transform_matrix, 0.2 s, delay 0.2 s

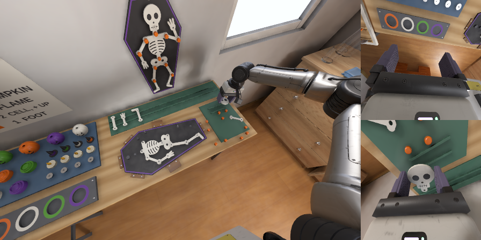R 549 -394 60, -1 18 -98, 18 97 18, 56. L 357 487 319, 0 0 -100, 9 -100 0, 94. Camera 222 -22 586, 46 -16 -87, -32 -95 0
right matrix: -0.983 0.184 -0.011 0.549 0.179 0.967 0.183 -0.394 0.044 0.178 -0.983 0.060; gripper: 0.056
left matrix: 0.996 0.091 0.003 0.357 0.091 -0.996 -0.002 0.487 0.003 0.002 -1.000 0.319; gripper: 0.094

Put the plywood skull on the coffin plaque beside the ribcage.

right matrix: -0.897 0.440 0.031 0.521 0.440 0.887 0.139 -0.276 0.034 0.138 -0.990 0.066; gripper: 0.046
left matrix: 0.996 0.091 0.002 0.356 0.091 -0.996 -0.001 0.488 0.002 0.002 -1.000 0.319
